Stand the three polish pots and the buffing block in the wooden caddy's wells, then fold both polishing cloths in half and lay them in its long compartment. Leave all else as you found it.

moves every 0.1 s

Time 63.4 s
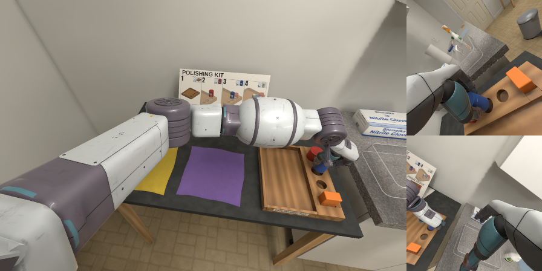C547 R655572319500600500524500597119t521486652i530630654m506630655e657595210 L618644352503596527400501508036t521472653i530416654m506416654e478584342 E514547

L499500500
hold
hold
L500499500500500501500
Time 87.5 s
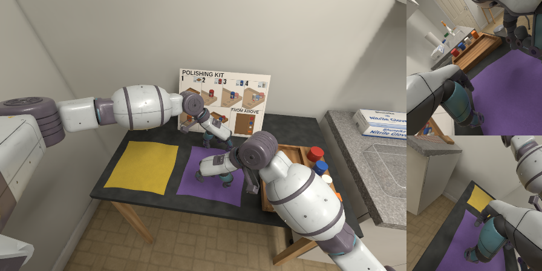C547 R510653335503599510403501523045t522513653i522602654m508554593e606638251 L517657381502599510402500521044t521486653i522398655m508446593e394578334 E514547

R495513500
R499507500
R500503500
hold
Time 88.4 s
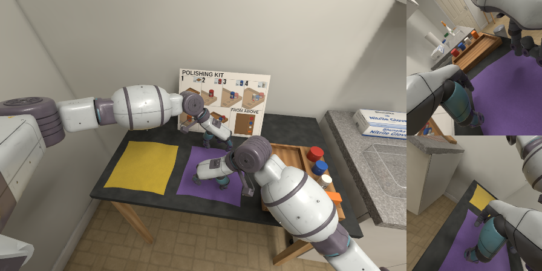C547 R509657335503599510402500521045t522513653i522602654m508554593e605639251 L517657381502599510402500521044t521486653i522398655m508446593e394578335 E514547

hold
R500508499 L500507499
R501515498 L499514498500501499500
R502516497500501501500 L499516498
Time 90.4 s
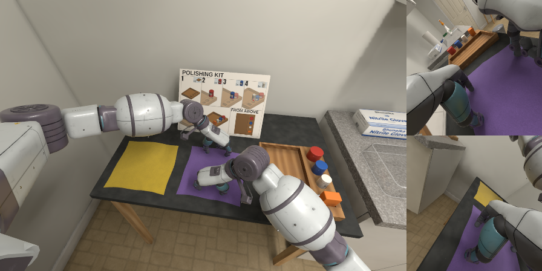C547 R509666334502599510402500522045t521513653i521601654m508554593e604642246 L517665380503599510402500522044t521487653i521399655m508446593e395583334 E514547

Rt502516499i502485499m500499496 Lt501486499i501514499m500501496
R501506502499500501500t501518499i502484499m500499496 L499505502498500500500t501483499i502516499
R500506502498500501500t501519499i502486499m500500496 Lt502483498i502516498m500500496
Rt501519498i501489499m500500496 L500505501498501500500t502483498i502513498m500500496
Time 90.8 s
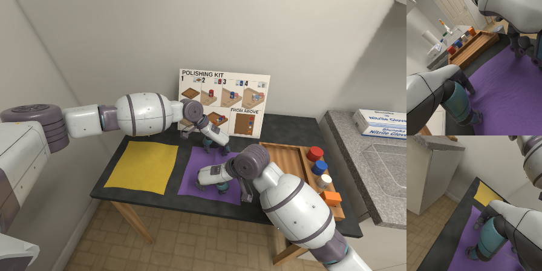C547 R509666334502600508402500522031t521520653i522587654m508554588e604642247 L517665380502600508402500522029t521479653i523414653m508446587e395583334 E514547

R499506502499500501500t502518498i501490499m500500496 L501505501498501500500t502483498i501510499m500500496
R500506501499500501500t502517497i501490498m500500496 Lt502483498i501507499m500500496
R502506501498500501500t502513498i502490498m500500496 L502505500498500499500t501483497i500506499m500500496
Rt501510499i501489498m500500496 Lt501484497i500506499m500500496
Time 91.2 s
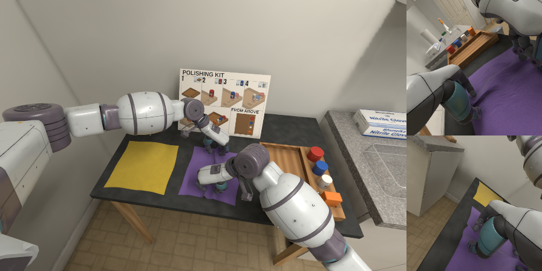C547 R509666334501600506403499522013t521534651i523581653m509554582e604642247 L517665380501600506402499522014t521470652i524424652m508446582e397583335 E514547

R502506500498499500500t501509499m500500497 L502504500498500499500t502486498i501505500m500499497
Rt501509499i501493499m500501498 L502504500498500499500t502488499i501504500
R499506501498500501500t502509499i501495500m500502498 L501504501498500499500t501490499i500504500m500498498
R499505501i501495500 L500504500498500499500t500490498i500505499
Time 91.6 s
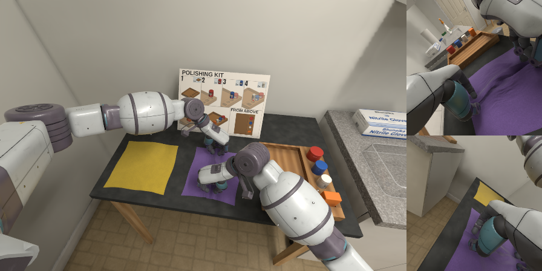C547 R509666334501600504402500522005t521538651i525572652m509555579e604641248 L517665380501600504402500522003t522460651i525429652m508445579e397583335 E514547

R499506501499500501500t502510498i501494499 L501504500498500499500t500490498i500505499
R499506501499500501500t502511498i501494499 Lt501490498i501505499e502499501
R499506501498500501500t501512498i500494499 L501504501498500500500
Ri500496499 Lt501492498i501504499
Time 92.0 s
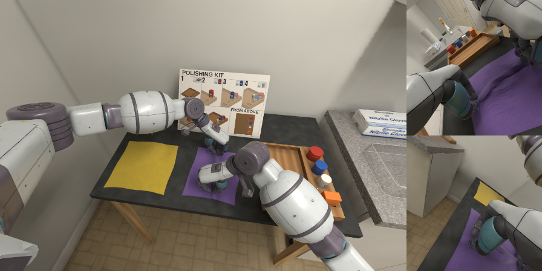C547 R510667334501600502402501522001t522540652i525567652m509556579e603641249 L517665381501600502402500522000t522455651i525433651m509444578e398583336 E514547

R498506501498500502500t501512497i500496499 L500504500498500499500i500504499
Rt501512497i501496499 Lt500493498
Rt501512497 L501503500t501492498
R498504500t501511497 L501502500499500500500i501504499
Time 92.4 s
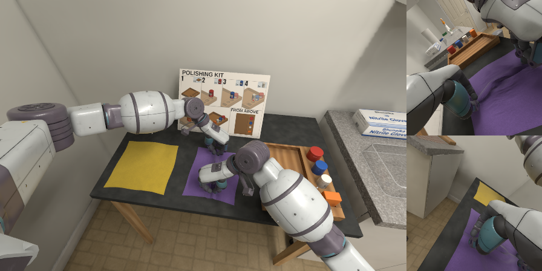C547 R510667334500600500402500522000t522543652i526563651m509556579e603641249 L517665381501600501402501522000t522454651i525434651m509444578e398583335 E514547

Rt501512497i500498499
R498503501i500497499 L500501500t501492498i501505499
hold
L500501500t501493498
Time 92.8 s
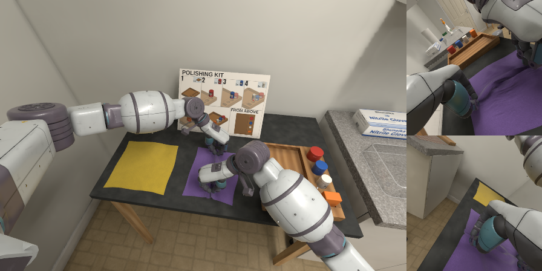C547 R509666334500600501402500522000t522547651i526564651m509556579e603641249 L517665380501600500402501522000t522452651i526433652m509444578e398583335 E514547

R499503500t501508498 Lt501493498i501507498
Lt501492498
Ri500496499
Rt501508498
Ri501495499 Li501508497
Rt502509497 L500501500t501491497
R499502500t501509497i501495498 L500500500
R499498500i501494498 L500497500
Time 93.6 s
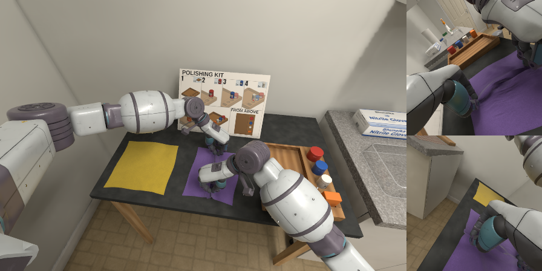C547 R509666334499600501402499522000t521548651i526563652m509556579e603641249 L517665380501600500402501522000t522452651i525434653m509444578e398583335 E514547

R499490500t502509497 L500489500
R500482500t502508498i501495498 L500482499
R500480501t501505499i500497499 L499481499
R500485500t502506498i501496498 L499486499
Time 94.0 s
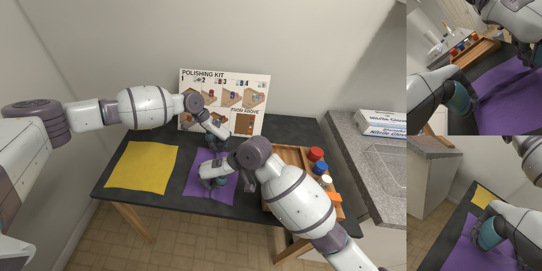C547 R509660334499600501402499522000t521549651i526564652m509556579e604640251 L517658380501600500402501522000t522451651i525434653m509444578e396580335 E514547

R500493500t501496502i499506503m500499514 L500492500
Rt501500502i499503503 L500498500
hold
Rt500503501i500496500
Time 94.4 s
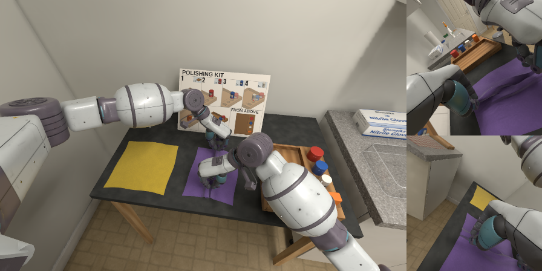C547 R509658334499600501402499522000t521548653i525568656m509555592e604639252 L517656380501600500402501522000t522451651i525434653m509444578e396579335 E514547

Rt500502500m500500501
Rt501508497i502490497m500500498
Rt501514495i502484495m500499496
Ri502486495
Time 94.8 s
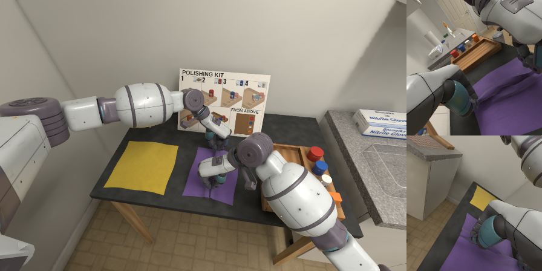C547 R509658334499600501402499522000t521550653i525565655m509555591e604639252 L517656380501600500402501522000t522451651i525434653m509444578e396579335 E514547

R500500500t500505498i501495498m500500496
Rt501503499i501497499m500500496 L500501500
Rt500502499i501498499m500500496 L500502500
Rm500500497
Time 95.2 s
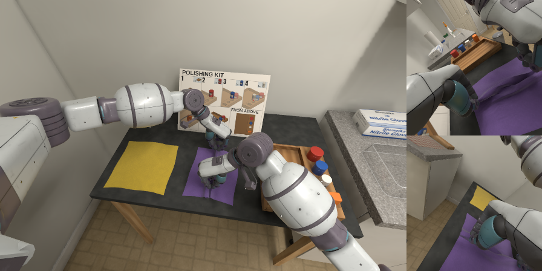C547 R509658334499600501402499522000t521549653i525565655m509554585e604639252 L517656380501600500402501522000t522451651i525434653m509444578e396580335 E514547

hold
Rm500501500
Rm500500501
Rt500500499i500499500m500500502
Rt500490500i498510501m500500504
Rt500479501i497522501m500500507
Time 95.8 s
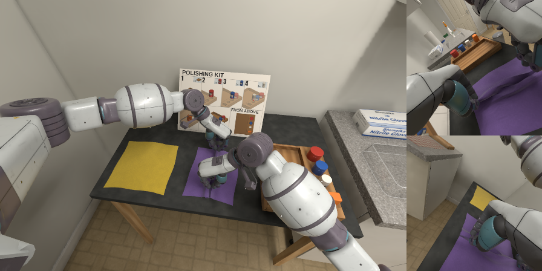C547 R509658334499600501402499522000t521544653i525570656m509554587e604639252 L517656380501600500402501522000t522451651i525434653m509444578e396580335 E514547

Rt500477501i497526500m500500507
Rt500485500i498516499
hold
hold
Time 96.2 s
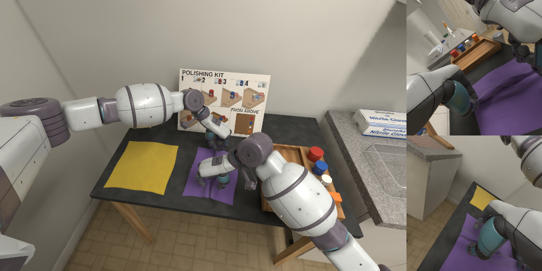C547 R509658334499600501402499522027t521526653i522591655m509554593e604639252 L517656380501600500402501522000t522451651i525434653m509444578e396580335 E514547

hold
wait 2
R500505500
R499512499502500499500t500501500
R498516498504500498500
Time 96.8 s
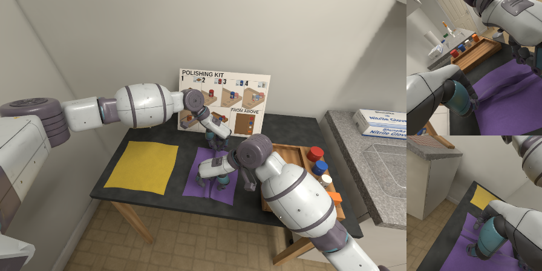C547 R509660334500600502402500522027t521525653i522591655m509554593e604640251 L517656380501600500402501522000t522451651i525434653m509444578e396580335 E514547

R498515498504500499500
R499514499503500499500
R500513499
R500510500
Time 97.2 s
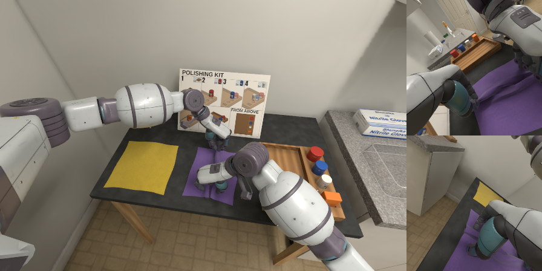C547 R509666334502600506402500522027t521526653i522591655m509554593e604641248 L517656380501600500402501522000t522451651i525434653m509444578e396580336 E514547

hold
R501506500500500500500
hold
hold
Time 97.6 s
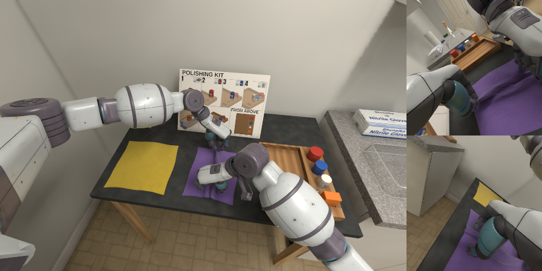C547 R509666334501600506402499522026t521526653i522590655m509554593e604641248 L517657380501600500402501522000t522451651i525434653m509444578e396580336 E514547

R501506500499500500500t500502500i500497500
R501506501
R501506501499500501500t501508499i501491498m500500497
R501506501498500501500t501515498i502485497m500499496
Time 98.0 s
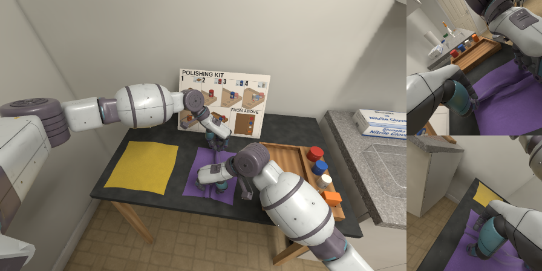C547 R509666334500600505402499522023t521527653i523585654m509554591e604641248 L517656380501600500402501522000t522451651i525434653m509444578e396580336 E514547

Rt502516497i502486497m500499496
R499506501499500501500i501491498m500500496
R498506501499500502500t502515497i501495499m500500496
R497505501498500502500t501515498i500496500m500500496
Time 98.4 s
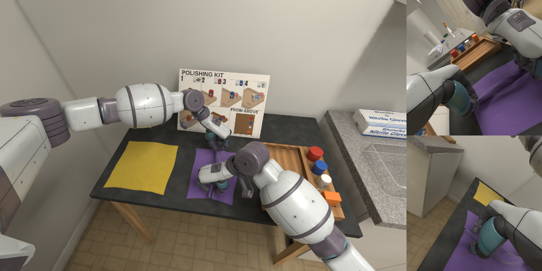C547 R509666334501600503403500522012t521531652i525573651m509554586e604641249 L517656380501600500402501522000t522451651i525434653m509444578e396580336 E514547

Rm500500496
R497505500499499502500t501514498i500497500m500500496
R498506500499499503500t501514497i500496499m500500496
R498506500499500503500t502514497i501495499m500501497
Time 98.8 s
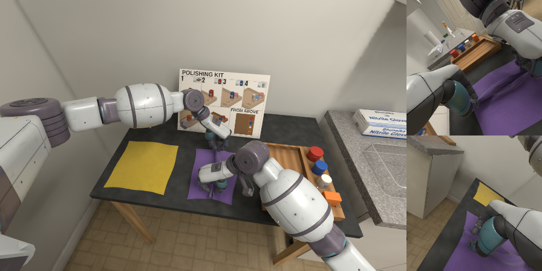C547 R509666334500600501402499522005t521536652i525569651m509554581e604641249 L517656380501600500402501522000t522451651i525434653m509444578e396580336 E514547

R498505500t501514497m500501498
R497504501t501514497m500502498
R497503501t501512498i500498500
R498502500t501510498i500497500
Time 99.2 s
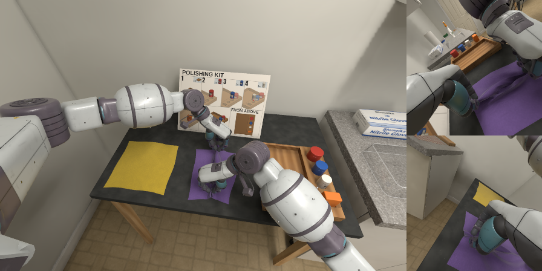C547 R509666334499600501402499522000t522544651i525567651m509556579e604641249 L517656380501600500402501522000t522451651i525434653m509444578e396580335 E514547

Rt501509498
Rt502510498i501495499
hold
Rt501510497i501494498
Rt501511497i501493498
hold
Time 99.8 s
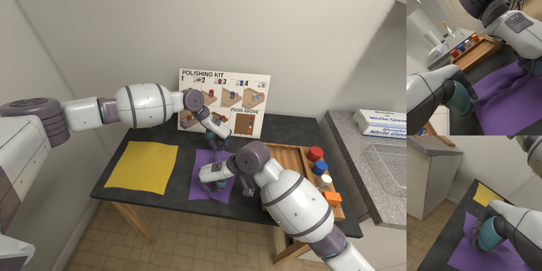C547 R509666334498600501402498522000t521545652i525566652m509556578e604641249 L517656380501600500402501522000t522451651i525434653m509444578e396580336 E514547

R499502500
R499501500t501512497i501493498
R499499500
R499492500i501492497
R499484501t502513496i502491497
R500480501
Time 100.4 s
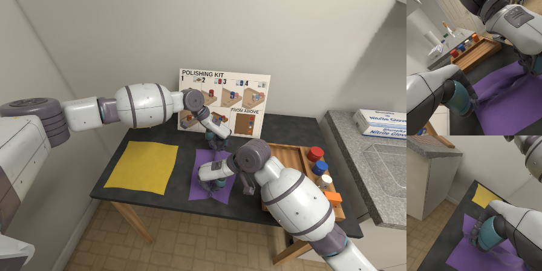C547 R509664334498600501402498522000t521546652i525567653m509556578e604640250 L517656380501600500402501522000t522451651i525434653m509444578e396580335 E514547

R501482501
R501490500i501490497
hold
hold
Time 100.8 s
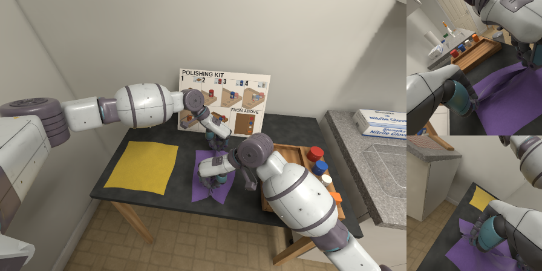C547 R509658335498600501402498522000t521546652i526566653m509556578e605639252 L517656380501600500402501522000t522451651i525434653m509444578e396580335 E514547

Rt501514496i501490496
R500498500t502514496 L500498500
R500485500 L500485500
R502471500500499500500i502489496 L500471500500499500500
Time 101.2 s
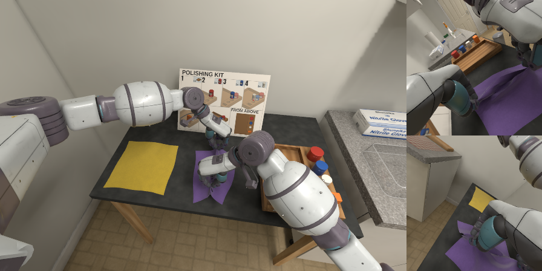C547 R509653334498600501402498522000t521546653i525566654m509556578e605638252 L517652380501600500402501522000t522451651i525434653m509444578e395579335 E514547

R508459500500498500500e504489516 L505459500500498500500
R516458499499498500500 L514458499500498500500
R530465499499498500500t502514495 L528464499500498500500e516484513
R543476499499497500500 L539475500500498500500e527488516
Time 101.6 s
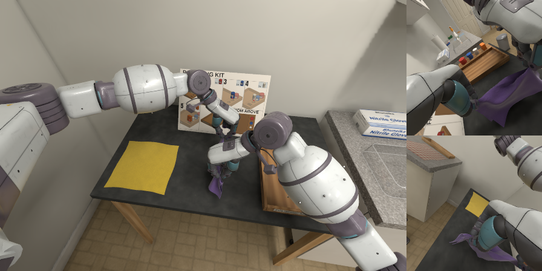C547 R519637334498600501402498519000t521546653i525566654m509556578e610633258 L525636380501600500402501519000t522451651i525434653m509444578e398572339 E514547

R551487499 L547487499500498500500e535495517
R553494499499498500500 L550494498500498500500e539500515
R552502497 L550500497e541503514
R551503496500499499500 L549502497500499500500e542503512
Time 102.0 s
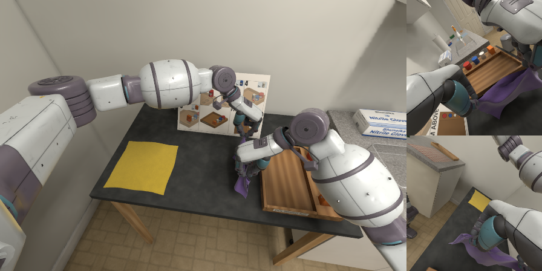C547 R538635333497600500401497516000t521546653i525566654m509556578e623627250 L543633379501600500401501516000t522451651i525434653m509444578e413570345 E514547

R549509494 L548508494e542505509
R548511494 L548511493e541506507
R547513493 L546513493e540507505
R545515493 L544515493e539509503
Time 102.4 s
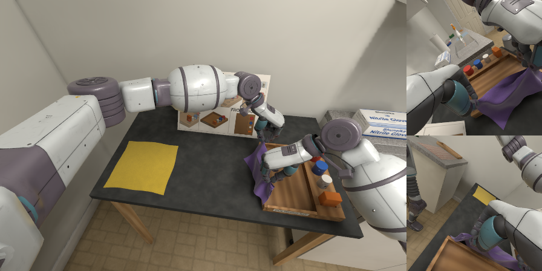C547 R559639330498600500401498516000t521546653i525566654m509556578e634622237 L564638376500600499401501516000t522451651i525434653m509444578e432573349 E514547

R541514494 L541513494e538508501
R538515494 L539514493e536508499
R536516495 L536516494e534509497
R534518495 L533518494e532510496
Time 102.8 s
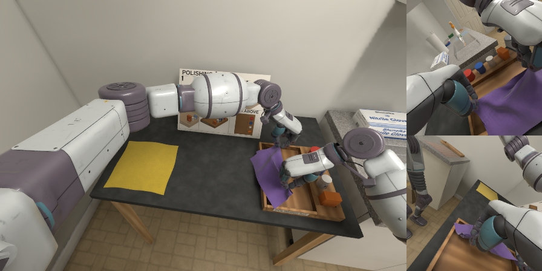C547 R578646328498600501401498516000t521546653i525566654m509556578e640619227 L583645373500600499401501516000t522451651i525434653m509444578e449577349 E514547

R529519495 L529519495t501492498e529510495
R525521496 L525521496e526510495
R520521497 L520521497
R516522498 L515522498t501493498i501507498
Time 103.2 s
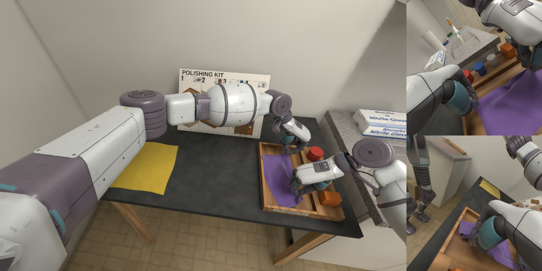C547 R588655326498600500401498516000t521546653i525566654m509556578e642617221 L593654371500600499401501516000t522450651i525435652m509444578e461581346 E514547

R511521498 L511520499
R508518499 L508518499t500503502i499495502m500502515
R504511499 L505512499t500501502i499498502
Lm500500511
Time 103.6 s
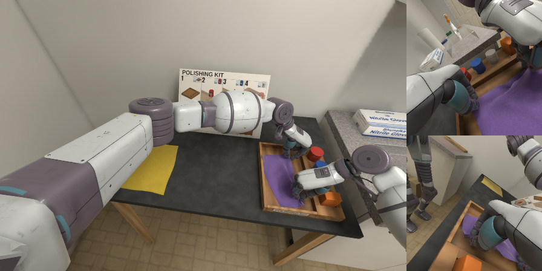C547 R591661325498600500401498516000t521546653i525566654m509556578e642618218 L596660371501600499401501516000t521452653i525432654m509447590e466585344 E514547

Lt500497501i500502501
Lt500496500i500504500
R500501500 Lt500495500i501505499
Lt500494500i501506499
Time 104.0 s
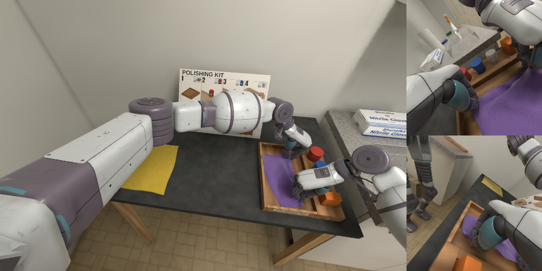C547 R591661326498600501401498516000t521546653i525566654m509556578e642618218 L596660371501600500401501516000t521450654i525433656m509446593e466585344 E514547

R500500500 Lt501495498
Lt502489496i502512497m500500497
Lt502483493i503519493m500501496
Lt502482494m500500496
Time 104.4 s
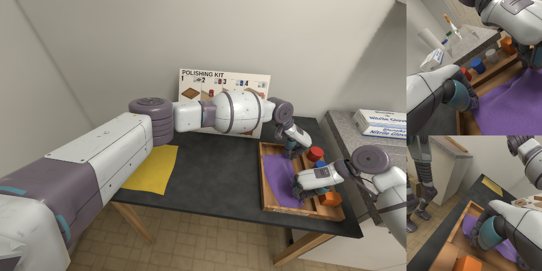C547 R591661326498600501401498516000t521546653i525566654m509556578e642618218 L596660371501600500401501516000t521449654i525435655m509446590e466585344 E514547

Lm500500496
Lm500500496
Ri502490496 Lt502484494i503516494
Rt501507497i500497498m500500502 Lt502493497i502508497m500500501
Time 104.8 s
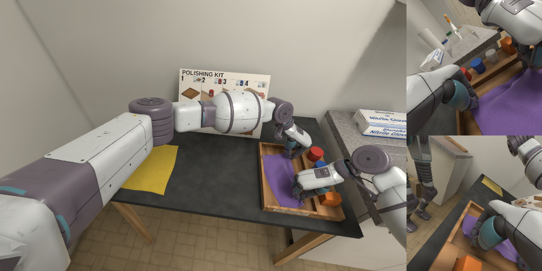C547 R591661326498600501401498516000t521546653i525566654m509556578e642618218 L596660371501600500401501516000t520448654i525434655m509446585e466585344 E514547

Rt501497500i499507501m500499508 Lt501507499i499494499m500500505
Rt500491501i498512502m500498513 Lt501514500i498487500m500500507
Rt500489501i498513502 Lt501514500i498487500
Rt500493501i499507501m500500506 Lt500509500
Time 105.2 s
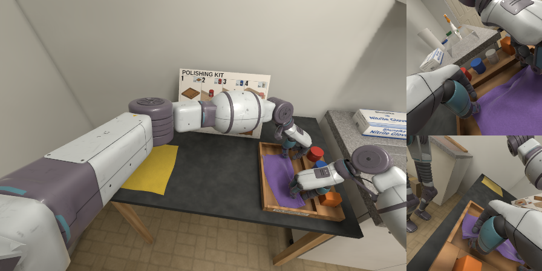C547 R591661325498600501401498516008t521538653i523579655m509554591e642618218 L596660371501600500401501516007t522461653i524422655m509446592e466585344 E514547

hold
Rm500500501
R500495500 L500496500
R500482500 L500482500
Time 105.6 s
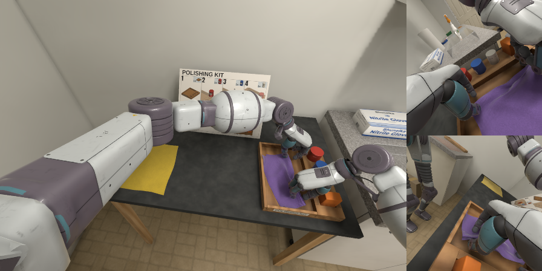C547 R591661325498600500401498516010t521537654i523580655m509554592e642618218 L596659371501600500401501516009t521463653i523421655m509446593e466585344 E514547

R499468500t500499500i500501500 L498468501t500503501i500498500
R493462501t500496500i499504500 L493461501t500506501i499494500
R482466501t500492500i499508500 L483467501t500509500i499491500e479481509
R466480504500500500500t500490500i499510500 L466480504500500500500t500511500i498490500e464486508
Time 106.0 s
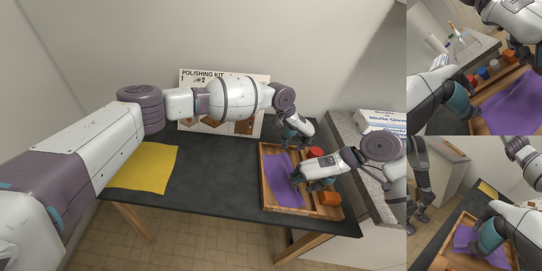C547 R587646326498600501401498516016t521533654i523583655m509554593e644614222 L593645372501600500401501516017t521468654i523415655m509446593e460578348 E514547

R452494506501500500500t500489499i499511499 L451494507500500500500t500511500i499489500e452495504
R445501506t500489499i499511499 L445502508500500500500t500512500i499489500e448501501
R445501507501500500500t500489500i499511500 L445502508501500500500t500511500i499489500e448500498
R446502507502500500500t500491500i499508500 L446502507e450499496
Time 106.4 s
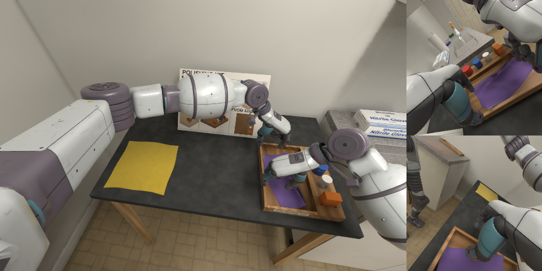C547 R563645329499600502401499516039t521518653i521599655m509554593e637621230 L568644375501600503401501516040t521484653i521400655m509446593e439577348 E514547

R447502505i500505500 L446503506e451499493
R447502505501500500500 L446504506500500500500e452500491
R446502506 L446503507e453499490
R446503506501500500500 L446504507500500501500e455498488
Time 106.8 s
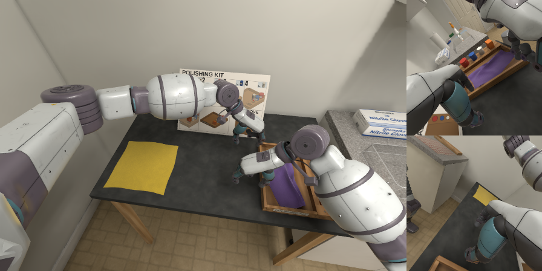C547 R540647331500600503401499516044t521514653i521602655m509554593e625629241 L545645378502600503401501516043t521486653i521398655m509446593e417576345 E514547

R446503506502500500500 L446504507501500501500e456497486
R446501506 L447501508e457496485
R446502505 L446503506e458497483
R447503505502499500500 L446505506500500500500e460497482
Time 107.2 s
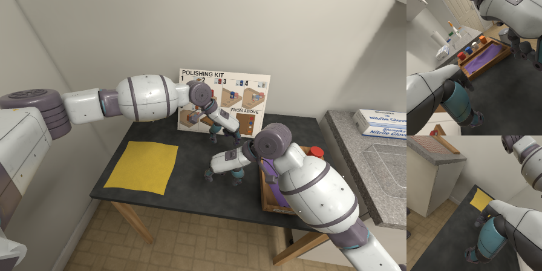C547 R516648334500600504401499516044t521514653i521602655m509554593e611635252 L521646381501600505401501515043t521486653i521398655m509446593e398575338 E514547

R447502506 L446503508e461494481
R446503506 L446503507501500500500
R446502506501500500500 L446503506
R447502505502500500500 L446503507
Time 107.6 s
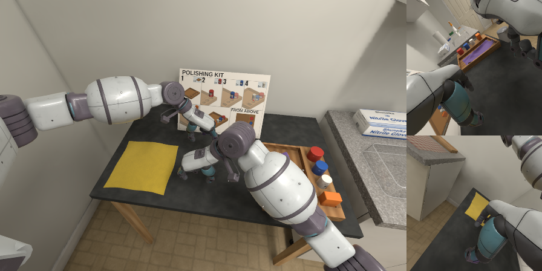C547 R493649337501600506401500515044t521514653i521602655m509554593e595639262 L498647384502600507401501515043t521486653i521398655m509446593e381573329 E514547

R447502505502500500500 L447503507500500501500e469492479
R447502506 L447503507501500501500e471490479
R446502506502500500500 L446502507e472491478
R446503505 L446503506501499500500e474493478
